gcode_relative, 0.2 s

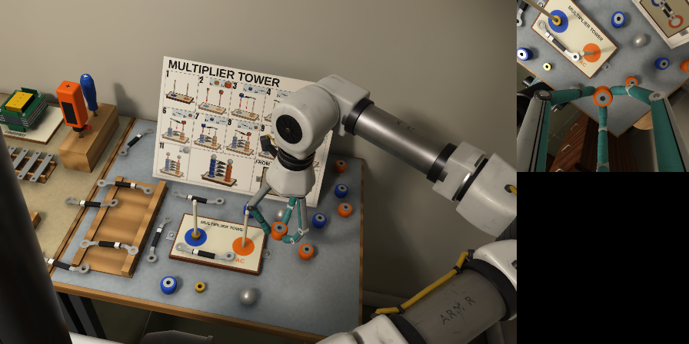R 445 -180 147, 0 0 -100, 22 -97 0, 27, tips 0 -20 199, 17 10 200, -17 10 200. Base. Camera -75 -163 870, 67 5 -74, 17 -98 9

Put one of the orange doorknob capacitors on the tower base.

G91 G1 X16.2 Y33.1 Z19.9 A0.0 B0.1 C7.6 S12.4
